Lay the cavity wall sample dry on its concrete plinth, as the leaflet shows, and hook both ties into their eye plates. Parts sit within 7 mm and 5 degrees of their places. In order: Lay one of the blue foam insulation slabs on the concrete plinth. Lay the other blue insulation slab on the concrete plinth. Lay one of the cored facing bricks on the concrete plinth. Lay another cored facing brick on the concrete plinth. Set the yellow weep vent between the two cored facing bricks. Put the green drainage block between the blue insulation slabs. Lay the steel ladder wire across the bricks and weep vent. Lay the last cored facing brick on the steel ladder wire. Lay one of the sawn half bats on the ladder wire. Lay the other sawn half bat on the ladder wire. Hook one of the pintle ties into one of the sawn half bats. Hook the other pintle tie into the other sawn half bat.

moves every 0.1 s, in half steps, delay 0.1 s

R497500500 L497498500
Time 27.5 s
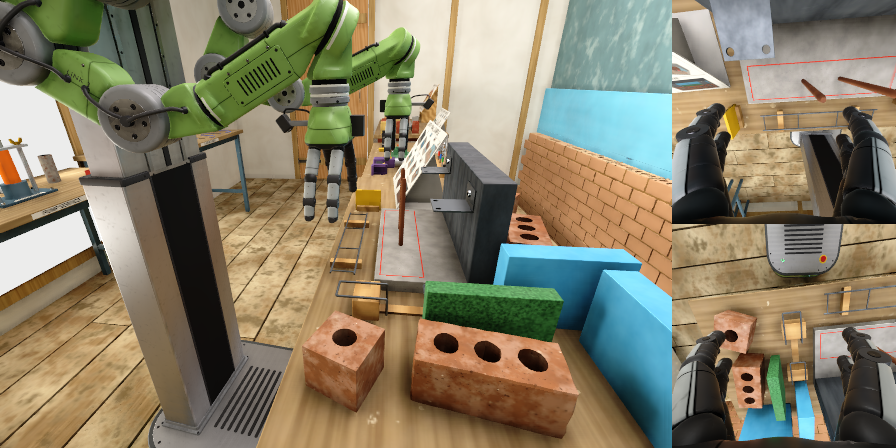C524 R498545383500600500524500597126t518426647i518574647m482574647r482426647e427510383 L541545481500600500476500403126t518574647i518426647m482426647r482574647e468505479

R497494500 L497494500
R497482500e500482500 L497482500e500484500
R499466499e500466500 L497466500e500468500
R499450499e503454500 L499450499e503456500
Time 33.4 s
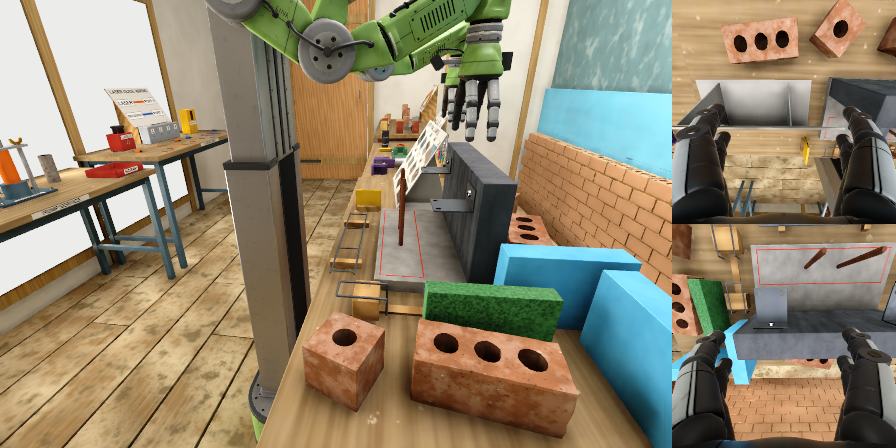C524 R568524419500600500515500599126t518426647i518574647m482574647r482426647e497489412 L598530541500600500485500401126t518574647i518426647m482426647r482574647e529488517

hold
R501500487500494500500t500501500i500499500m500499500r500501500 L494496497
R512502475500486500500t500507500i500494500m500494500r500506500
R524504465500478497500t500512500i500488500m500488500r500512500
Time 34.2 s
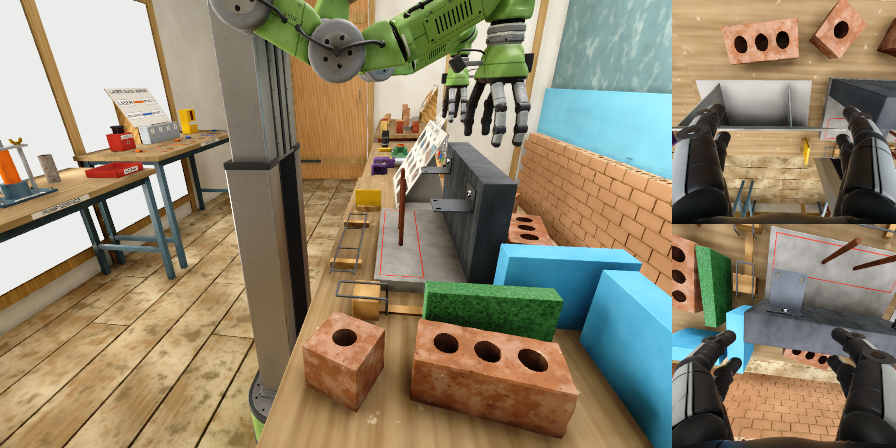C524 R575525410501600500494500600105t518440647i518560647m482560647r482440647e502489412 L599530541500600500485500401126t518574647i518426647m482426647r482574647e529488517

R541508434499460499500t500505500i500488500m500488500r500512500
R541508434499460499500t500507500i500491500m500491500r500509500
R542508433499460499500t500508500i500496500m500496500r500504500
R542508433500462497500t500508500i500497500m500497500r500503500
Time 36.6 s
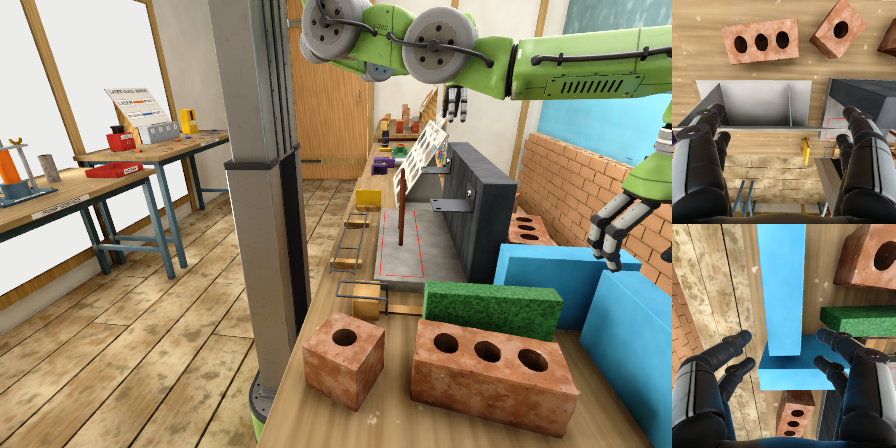C524 R608561353501600501401500516072t518456647i518544647m482544647r482456647e540490388 L599530541500600500485500401126t518574647i518426647m482426647r482574647e529489517

R497500500
hold
hold
R496498502
hold
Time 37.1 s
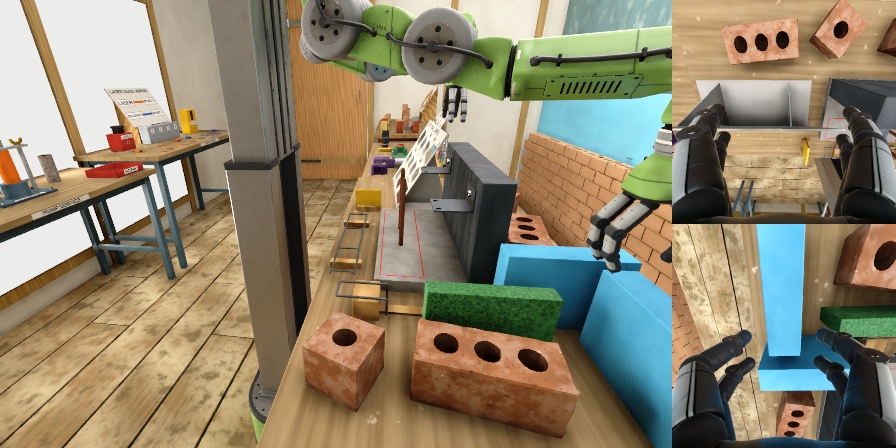C524 R608561353501600500401501516072t518456647i518544647m482544647r482456647e540490388 L599530541500600500485500401126t518574647i518426647m482426647r482574647e529489517

hold
hold
R499512501
R499526501499500501500
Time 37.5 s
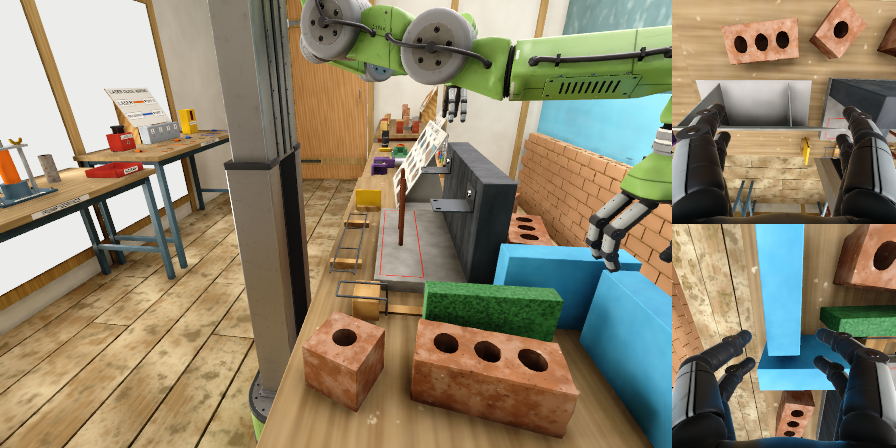C524 R608561353501600500401501516072t518456647i518544647m482544647r482456647e539490389 L599530541500600500485500401126t518574647i518426647m482426647r482574647e529489517

R497532503
R497534503
R497534503
R499532501
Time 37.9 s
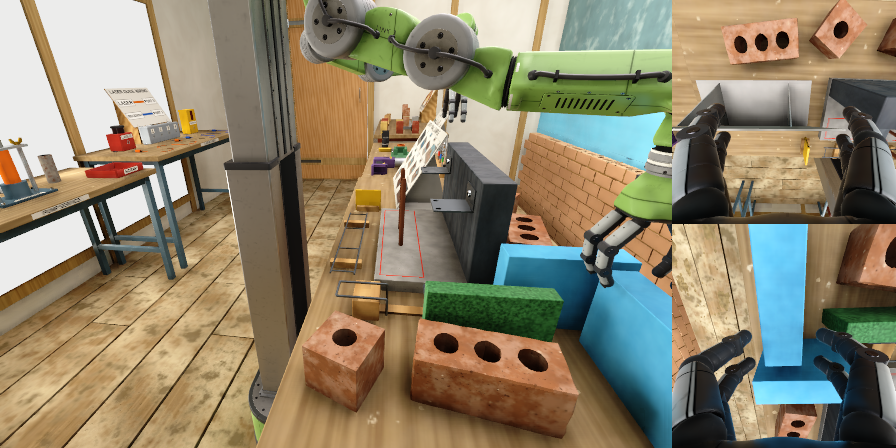C524 R608569353500600500401500516072t518456647i518544647m482544647r482456647e540492388 L599530541500600500485500401126t518574647i518426647m482426647r482574647e529489517

R499526501
R497520500
R499510499
hold
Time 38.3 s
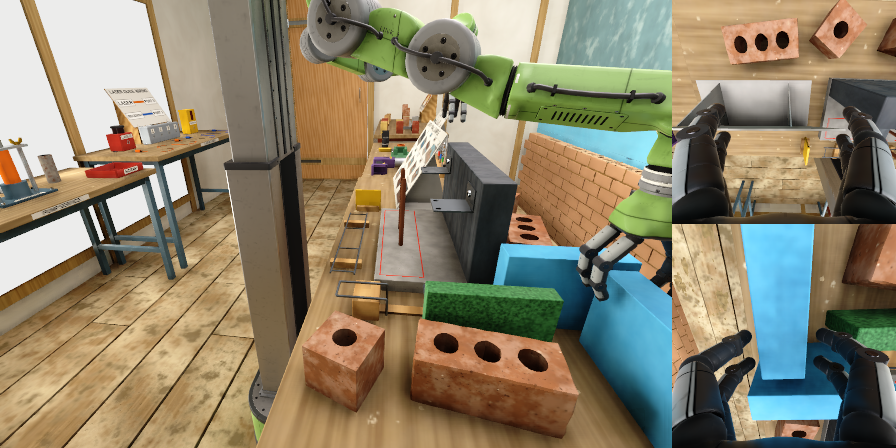C524 R608574353500600500401500516072t518456647i518544647m482544647r482456647e541493388 L599530541500600500485500401126t518574647i518426647m482426647r482574647e529489517

hold
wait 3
R499496501
hold
hold
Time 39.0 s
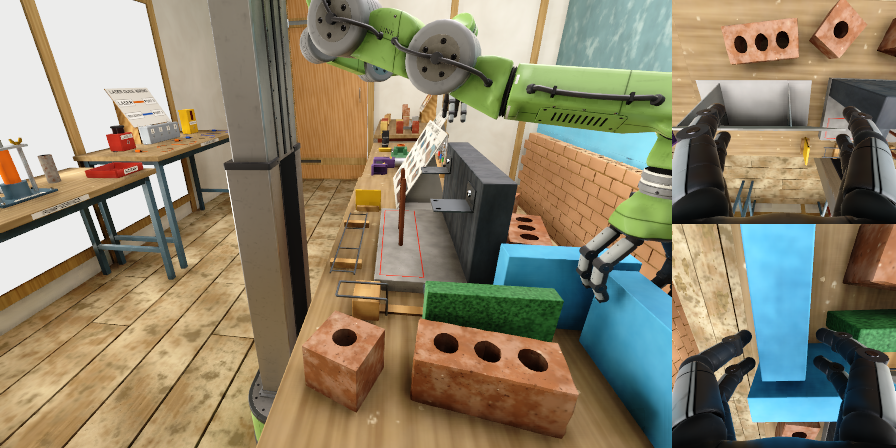C524 R608574353500600500401500516072t518456647i518544647m482544647r482456647e541493388 L599530541500600500485500401126t518574647i518426647m482426647r482574647e529489517

hold
Rt500506500i500494500m500494500r500506500
Rt500511500i500489500m500489500r500511500
Rt500512500i500488500m500488500r500512500
Rt500501500i500498500m500498500r500502500
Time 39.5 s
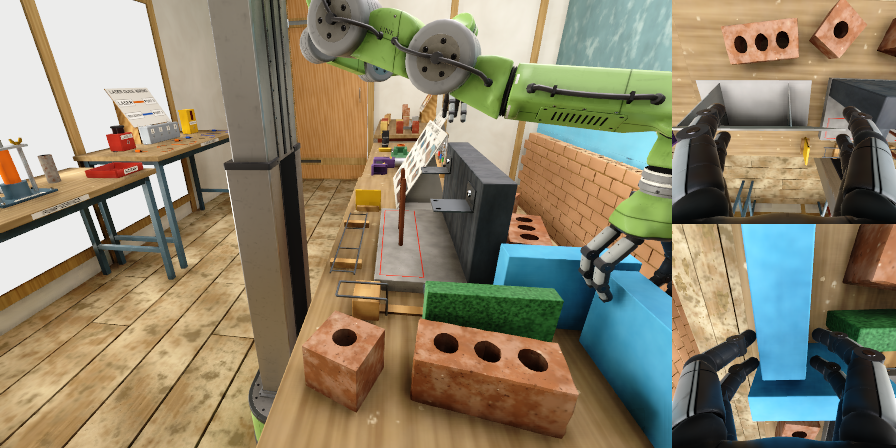C524 R608574353500600500401500516054t518466647i518535647m482535647r482465647e541493388 L599530541500600500485500401126t518574647i518426647m482426647r482574647e529489517

Rt500508498i500489498m500489498r500511498
Rt500503500i500498500m500498500r500502500
Rt500505500i500495500m500495500r500505500
Rt500508499i500488498m500488498r500512498
